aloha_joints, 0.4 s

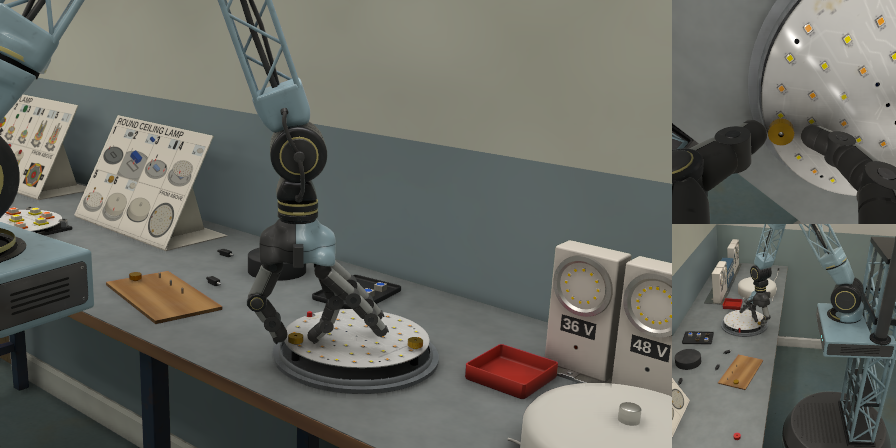R joints 17 28 -14 134 20 19 1, 461 -226 60, 1 0 -100, 65 -76 1, 30, tips 0 -28 176, 30 124 157, 0 26 178, -30 124 157. Torso joints 449. Camera -480 -1001 570, 77 58 -27, 61 -80 2
[0.305, 0.493, -0.237, 2.334, 0.349, 0.335, 0.017, 0.20, 0.000, -0.028, 0.176, 0.030, 0.124, 0.157, 0.000, 0.026, 0.178, -0.030, 0.124, 0.157, 0.449]

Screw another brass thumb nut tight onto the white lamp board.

[0.299, 0.501, -0.243, 2.326, 0.345, 0.348, 0.023, 0.13, 0.000, -0.023, 0.175, 0.030, 0.124, 0.157, 0.000, 0.020, 0.178, -0.030, 0.124, 0.158, 0.449]
